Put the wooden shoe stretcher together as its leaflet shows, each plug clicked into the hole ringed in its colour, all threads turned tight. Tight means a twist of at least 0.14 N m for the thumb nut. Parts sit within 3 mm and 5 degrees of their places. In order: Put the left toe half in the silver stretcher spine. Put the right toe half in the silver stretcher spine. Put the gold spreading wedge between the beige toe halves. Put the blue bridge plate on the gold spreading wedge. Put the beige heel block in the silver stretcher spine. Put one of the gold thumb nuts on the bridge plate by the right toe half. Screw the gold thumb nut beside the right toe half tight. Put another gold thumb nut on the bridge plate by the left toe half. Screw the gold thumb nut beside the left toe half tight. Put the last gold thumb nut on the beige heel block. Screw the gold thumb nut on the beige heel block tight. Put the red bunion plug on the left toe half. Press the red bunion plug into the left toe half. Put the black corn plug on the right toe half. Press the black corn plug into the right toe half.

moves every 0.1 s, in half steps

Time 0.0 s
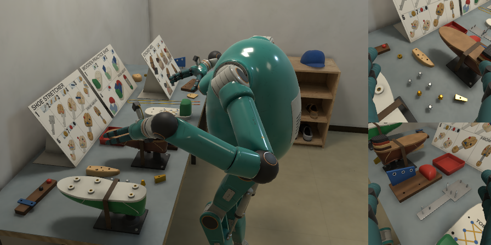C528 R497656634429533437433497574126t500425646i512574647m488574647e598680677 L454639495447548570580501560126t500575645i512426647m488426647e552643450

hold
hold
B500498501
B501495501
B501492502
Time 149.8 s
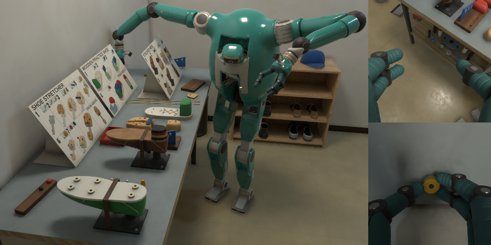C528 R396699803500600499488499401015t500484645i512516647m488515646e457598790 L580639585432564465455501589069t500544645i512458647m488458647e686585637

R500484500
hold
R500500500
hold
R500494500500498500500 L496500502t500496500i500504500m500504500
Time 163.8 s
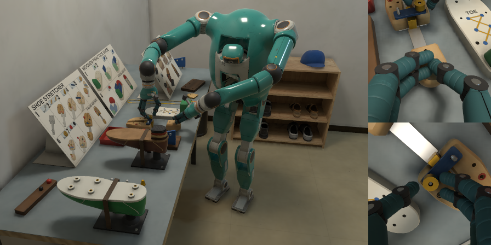C528 R458694629500600500425499434026t500478645i512521647m488521646e466631704 L490692618433561542553501585000t500506645i512497646m488497646e597638618

R498500498498394500500
R498500498498396500500e496488500
R498500500500396500500
R498500500500396500500
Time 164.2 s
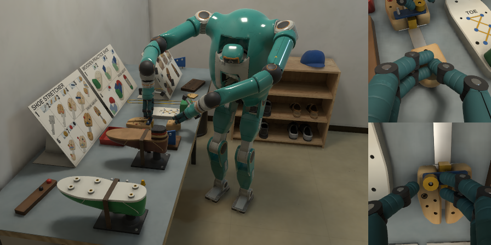C528 R457693629500600500492499400026t500478645i512521647m488521646e466629704 L490692617433561542553501584000t500506645i512497646m488497646e597638618

R498502498500394500500
R498502498500394500500
R500502498500396500500
R500502498498396500500e498490498
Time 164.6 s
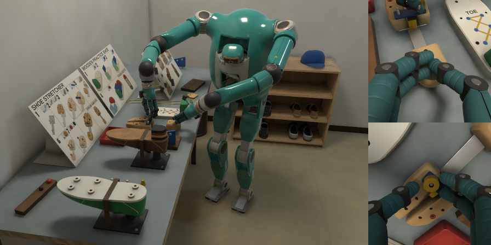C528 R457694629500600500564500423026t500478645i512521647m488521646e466628703 L490692618433561542553501585000t500506645i512497646m488497646e597638618

R500500496498394500500
R498498498500394500500
R500502498500396500500
R500504498498396500500
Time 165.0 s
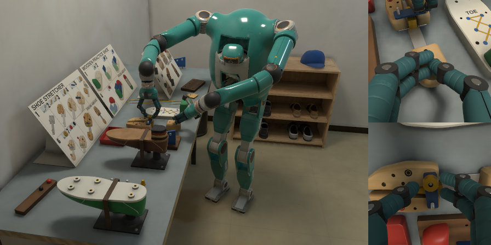C528 R457694629500600500600500491026t500478645i512521647m488521646e466626703 L490692617433561542553501585000t500506645i512497646m488497646e597638618

R500506498498394500500
R500504500500394500500
R502504498500396500500e498492498
R502504498498396500500
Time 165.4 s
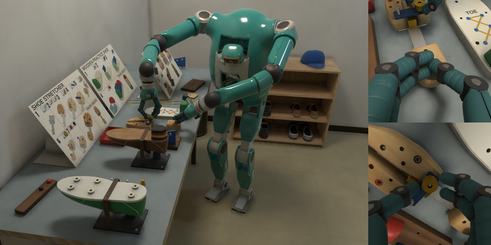C528 R457695629500600500577500564026t500478645i512521647m488521646e466626702 L490692618433561542553501585000t500506645i512497646m488497646e597638618

R500504500498396500500
R500500500498402500500
R500502498500438500500
R500502498500478500500
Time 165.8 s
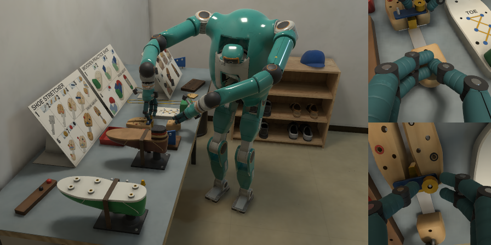C528 R457695629500600500531500595026t500478645i512521647m488521646e466626703 L490692618433561542553501585000t500506645i512497646m488497646e597638618

R500500498500496500500
R498500500
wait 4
R498504500
hold
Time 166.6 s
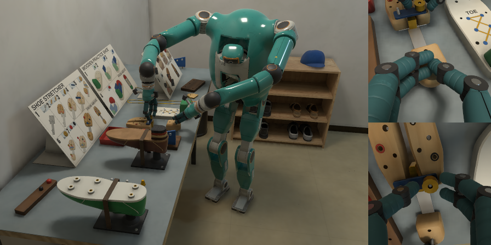C528 R457695629500600500531500595026t500478645i512521647m488521646e466626703 L490692618433561542553501585000t500506645i512497646m488497646e597638618

hold
hold
R500500498t500504500i500495500m500495500
R500498496
Rt500504500i500495500m500495500
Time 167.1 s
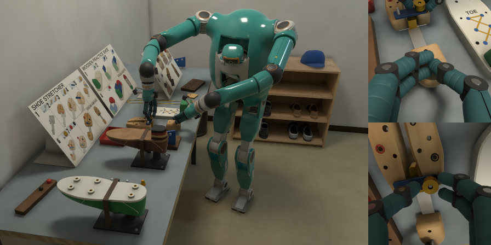C528 R457695628500600500531500595020t500480645i512518647m488518647e466626702 L490692618433561542553501585000t500506645i512497646m488497646e597638618

R498500498500508500500t500504500i500495500m500495500
R498502500500544500500t500504500i500495500m500495500
R498502500502582500500t500504500i500499500m500499500e502498500
R498500500502600500500t500502499i500498499m500498499
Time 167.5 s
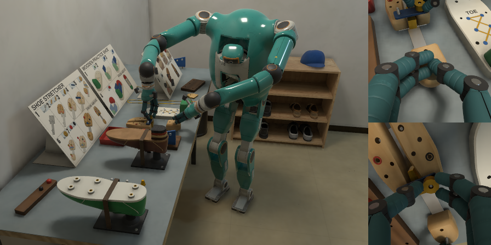C528 R457695628500600500558500581014t500483646i512515647m488515647e466626702 L490692618433561542553501585000t500506645i512497646m488497646e597638618

R498500498502604500500t500505498i500496498m500495498
R498502500500604500500t500508496i500492497m500491497
R498502500500604500500t500505498i500495498m500494498
R498500500502604500500t500506498i500494498
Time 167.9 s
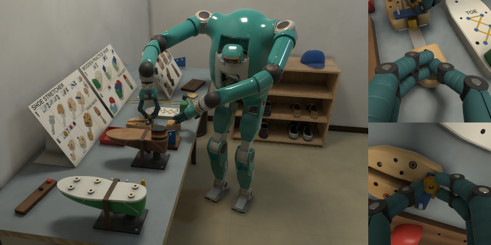C528 R457695629500600500598500518013t500485645i512514647m488514647e466627703 L490692618433561542553501585000t500506645i512497646m488497646e597638618

R498500500502604500500t500505498i500495498e500498500
R498502500500606500500t500506498i500494498m500494498
R498500500500606500500t500507497
R498500500502604498500t500508497i500493498m500493498
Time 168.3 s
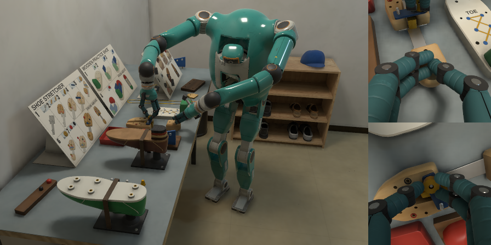C528 R457695629500600500583500444013t500484645i512514647m488514647e466627703 L490692618433561542553501585000t500506645i512497646m488497646e597638618

R498502500502604500500m500493497
R498500500500606500500
R498500500500606500500e498502504
R498502500502604500500
